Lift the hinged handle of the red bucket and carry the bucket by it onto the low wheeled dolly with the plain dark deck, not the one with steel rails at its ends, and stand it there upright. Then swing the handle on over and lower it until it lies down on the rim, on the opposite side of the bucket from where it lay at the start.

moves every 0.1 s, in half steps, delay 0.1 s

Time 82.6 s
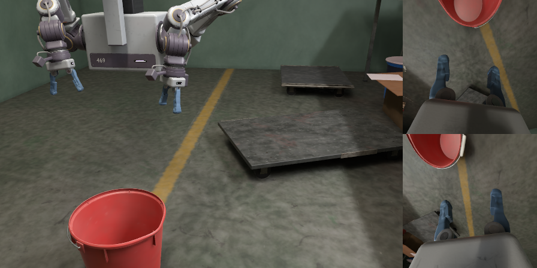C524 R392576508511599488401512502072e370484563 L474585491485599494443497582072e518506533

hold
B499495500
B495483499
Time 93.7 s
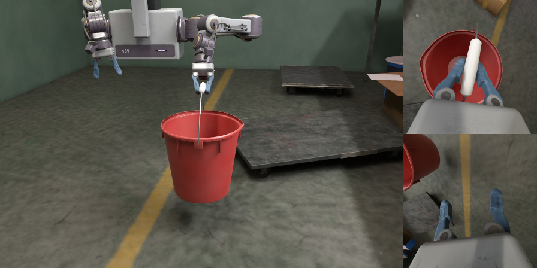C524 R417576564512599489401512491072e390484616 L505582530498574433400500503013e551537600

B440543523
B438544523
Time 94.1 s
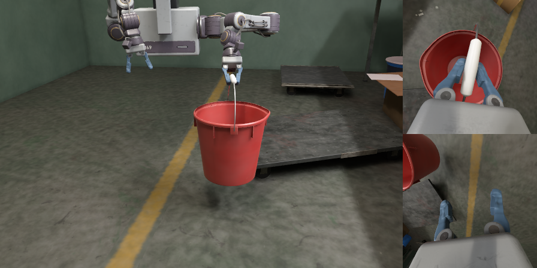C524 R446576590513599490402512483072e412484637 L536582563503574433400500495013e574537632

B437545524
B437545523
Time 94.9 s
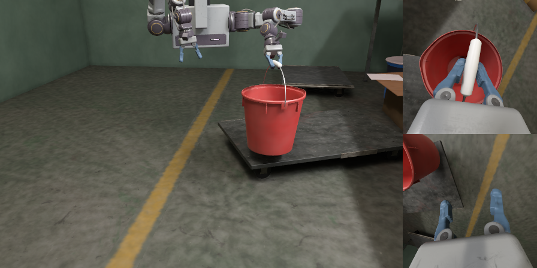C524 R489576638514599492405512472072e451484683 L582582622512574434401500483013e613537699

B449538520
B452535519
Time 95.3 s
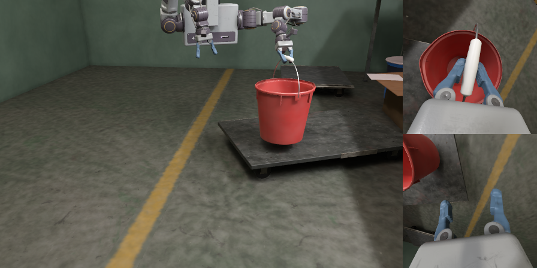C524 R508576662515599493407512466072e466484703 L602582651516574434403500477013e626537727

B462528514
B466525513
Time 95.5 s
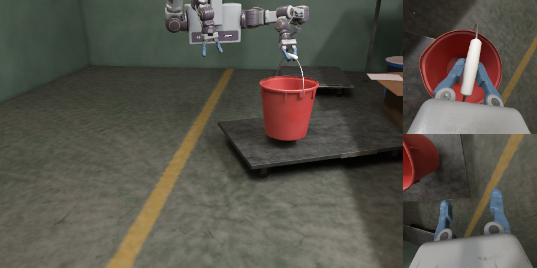C524 R513576671515599493407512464072e471484711 L607582662517574435403500475013e631537739

B470522511
B475518510
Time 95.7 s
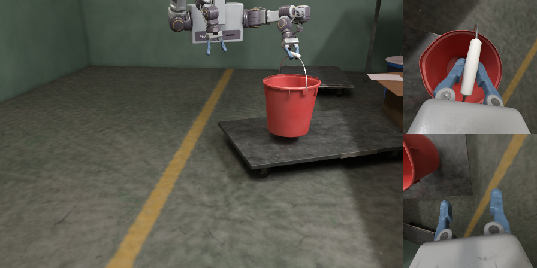C524 R518576677515599493408512463072e475484718 L612582670518574435404500474013e634537748

B479515508
B484512506
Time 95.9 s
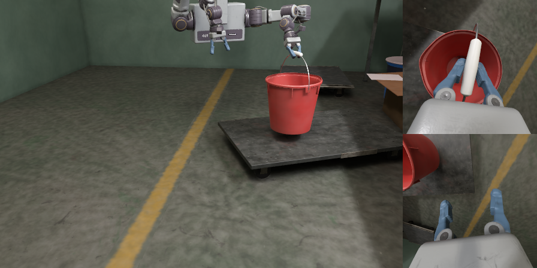C524 R520576681515599494408512462072e478484722 L615582675519574435404500473013e637537755

B488509504
B494505503
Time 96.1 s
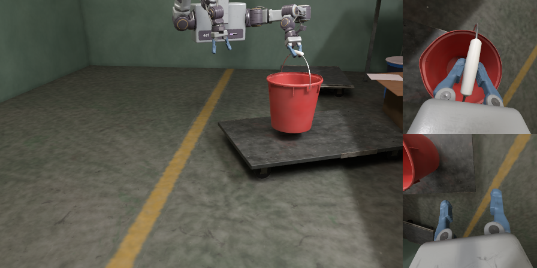C524 R522576684515599494409512461072e480484725 L616582678519574435404500472013e638537758

hold
hold
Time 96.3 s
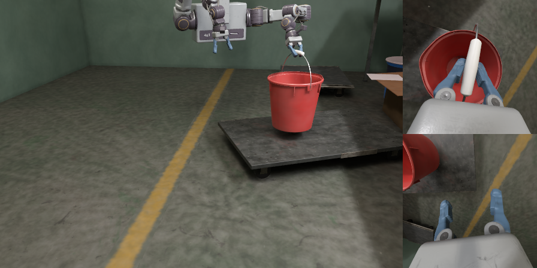C524 R523576685515599494409512461072e480484725 L617582679519574435404500472013e639537759

hold
hold
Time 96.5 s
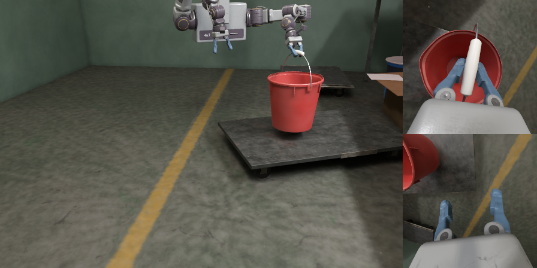C524 R522576684515599493409512461072e480484725 L617582678519574435404500472013e639537759

hold
hold
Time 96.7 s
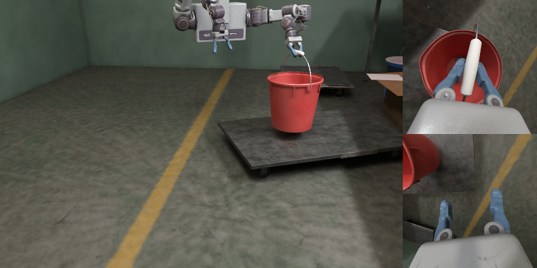C524 R522576684515599494409512461072e480484725 L617582679519574435404500472013e639537759

hold
hold
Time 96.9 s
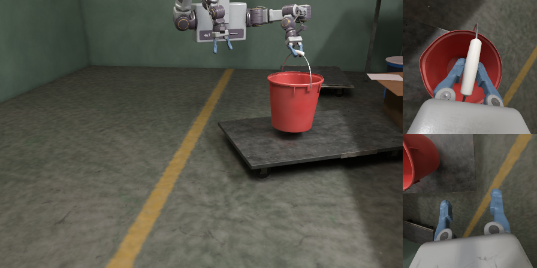C524 R523576684515599494409512461072e480484725 L617582679519574435404500472013e639537759

L500524500
L498548502
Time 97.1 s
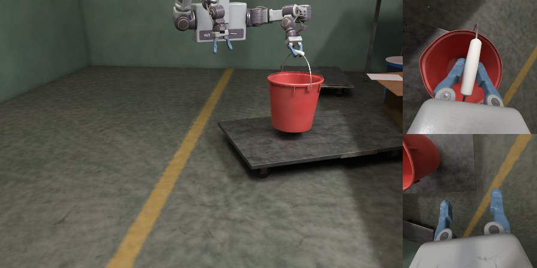C524 R522576684515599494409512461072e480484725 L617583679519574435404500472013e639537759

L499568504500498500500
L498568502
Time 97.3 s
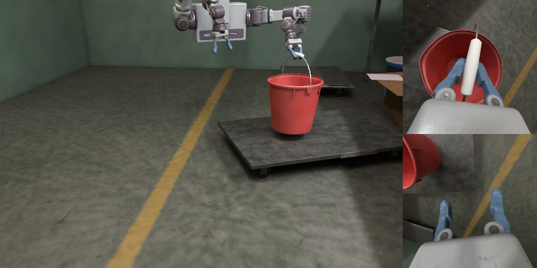C524 R523576684515599494409512461072e480484725 L617588679519574435404500471013e639539759

L500558502
L500544502
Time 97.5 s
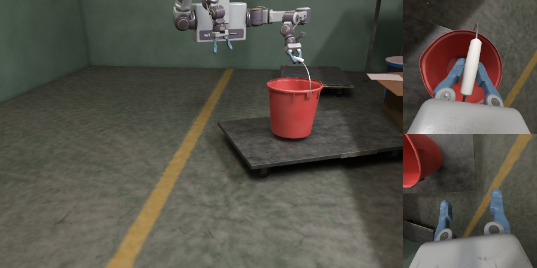C524 R522576684515599494409512461072e480484725 L617594679520574435404500471013e639541759

L502526502498500500500
L504514501498500502519
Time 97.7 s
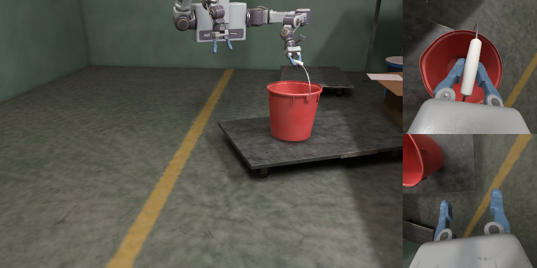C524 R523576684515599494409512461072e480484725 L617596679520574435404500471013e639542760

L511506502498500509500
L518504506497500515500
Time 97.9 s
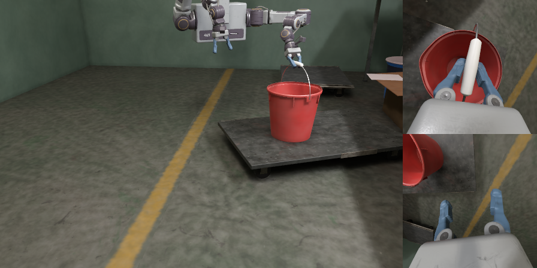C524 R523576684515599494409512461072e480484725 L617596679519573435404499471020e639542761

L529504510493500526500
L538506514489502535500
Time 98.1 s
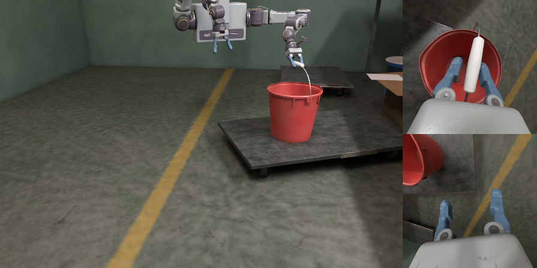C524 R523576684515599494409512461072e480484725 L619597680513574434405491471032e640543764

L548506514487502542500
L554506515484500547500
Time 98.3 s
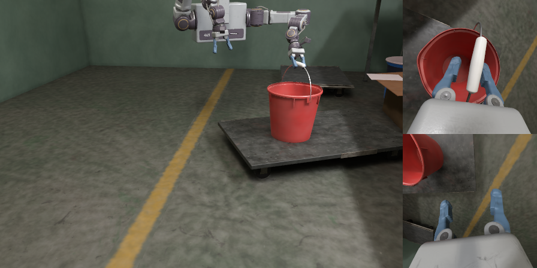C524 R523576684515599494409512461072e480484725 L622597680507573432406482471032e641544771

L557506516484500550500
L559510516483500553540
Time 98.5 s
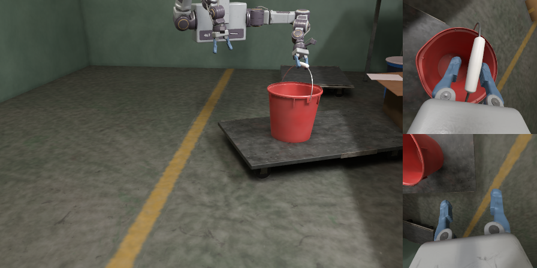C524 R523576684515599494409512461072e480484725 L627598682496570428410466472032e641544776

L559514516483502553500
L559518516482502551500
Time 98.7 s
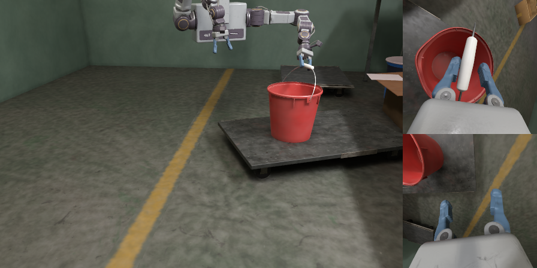C524 R523576684515599494409512461072e480484725 L631599683488566426414456474033e641545781

L557524516484502550500
L552530515488502550500
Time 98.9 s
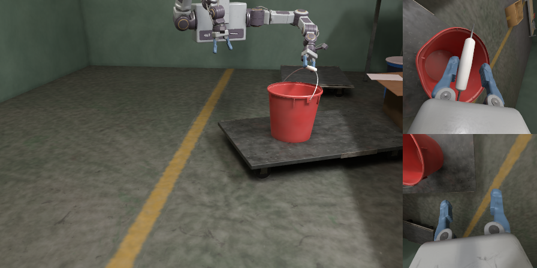C524 R523576684515599494409512461072e480484725 L636601684477560423423440477051e641545782

L548534514489502545500
L544540513492504541500
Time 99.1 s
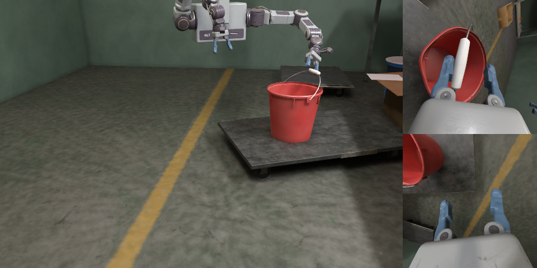C524 R523576684515599494409512461072e480484725 L639603685471555422429433478065e641546782

L537548512495506532500
L531554512497506525500
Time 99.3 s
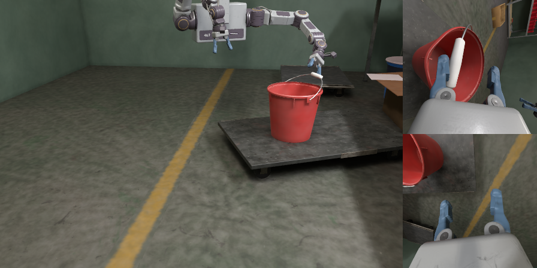C524 R523576684515599494409512461072e480484725 L642606686465551421436426481072e641548780

L524560509498506519500
L520566506501504512500
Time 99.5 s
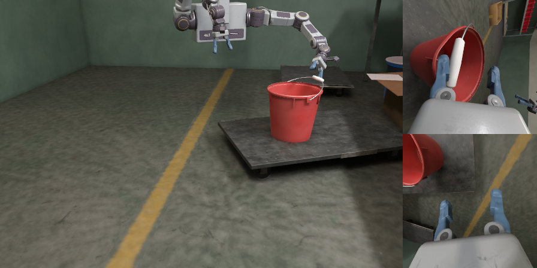C524 R523576684515599493409512461072e480484725 L645612687460548422441421483072e641550777

L513570505
L509572504501502504500
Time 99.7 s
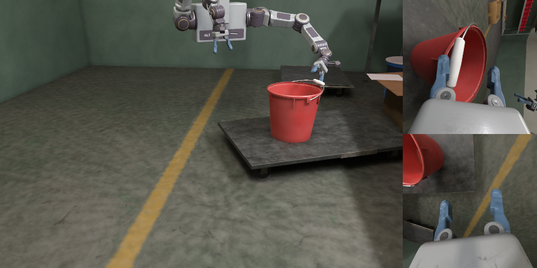C524 R523576684515599493409512461072e480484725 L646617687458547423442420483072e641553773

L505568503
L502560502
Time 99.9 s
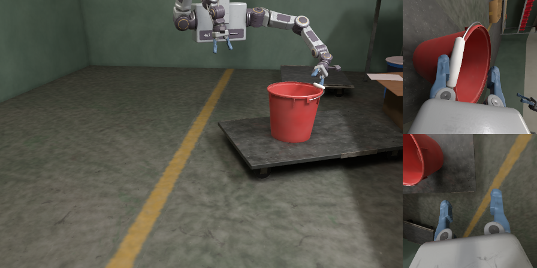C524 R523576684515599493409512461072e480484725 L646623687457547423443420483072e640557770

L500546502
L501532506
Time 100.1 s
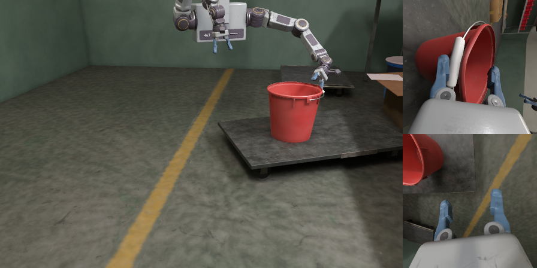C524 R523576684515599493409512461072e480484725 L646625687457547423443420483072e639560768

L508510519
L520488537
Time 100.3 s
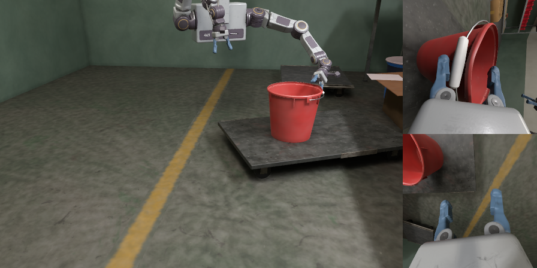C524 R522576684515599493409512461072e480484725 L646627688457547423443420483072e638561768

L536466562
L548450582
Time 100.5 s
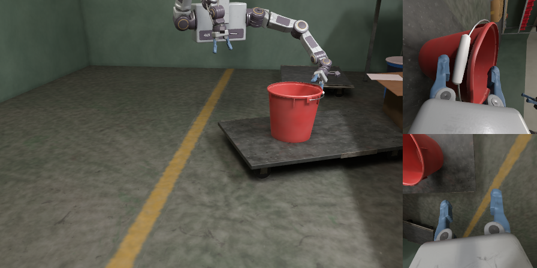C524 R522576684515599494409512461072e480484725 L649625692458547423443420483072e639559771

L554438597502500498500
L552432599501502496500
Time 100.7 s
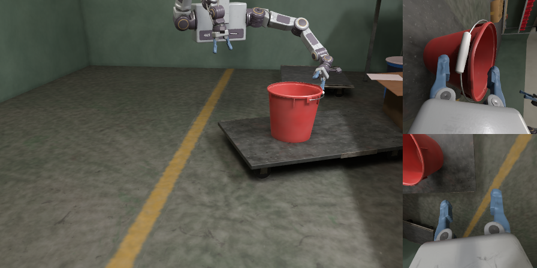C524 R523576684515599494409512461072e480484725 L653621699458547423442420482072e640555777

L546434588501502496500
L534444572501502496500
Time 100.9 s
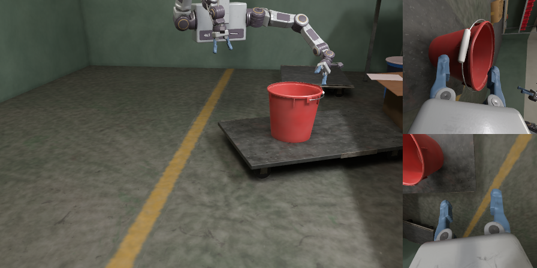C524 R523576684515599494409512461072e480484725 L657616706459548423441421482072e641550783

L522462546
hold
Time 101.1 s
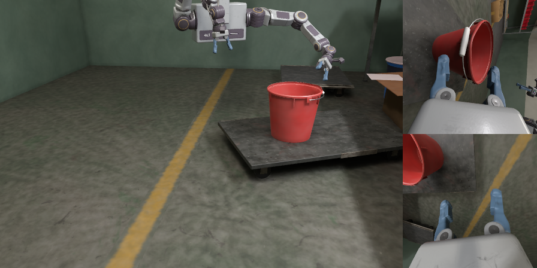C524 R523576684515599494409512461072e480484725 L659612712459549423440422482072e641548787

hold
hold
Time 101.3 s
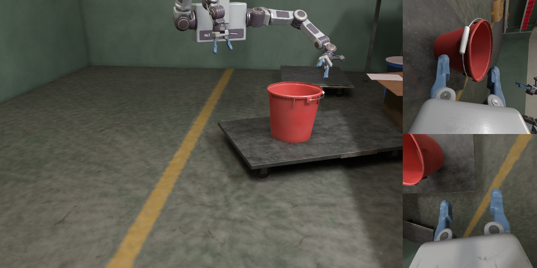C524 R523576684515599494409512461072e480484725 L659611712459549423440422482072e640547788

hold
hold
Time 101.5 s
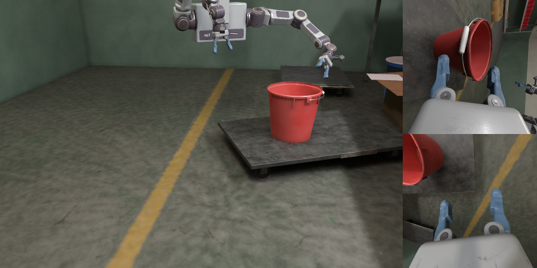C524 R523576684515599494409512461072e480484725 L659611712459549423440422482072e640547788

hold
hold
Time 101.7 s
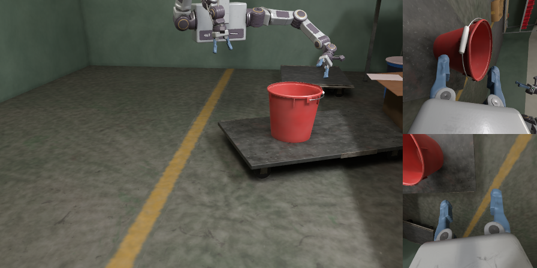C524 R523576684515599494409512461072e480484725 L660611712459549423440422482072e640547788

hold
hold
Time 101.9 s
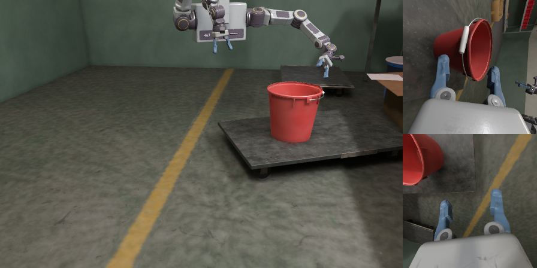C524 R523576684515599494409512461072e480484725 L659611712459549423440422482072e640547788

hold
hold
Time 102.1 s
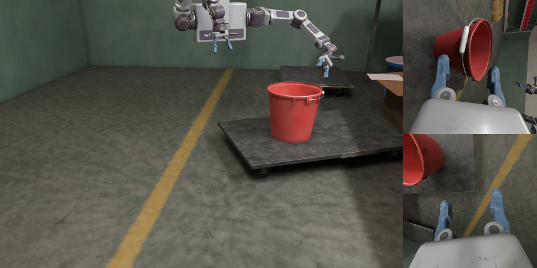C524 R523576684515599494409512461072e480484725 L659611712459549423440422482072e640547788

done
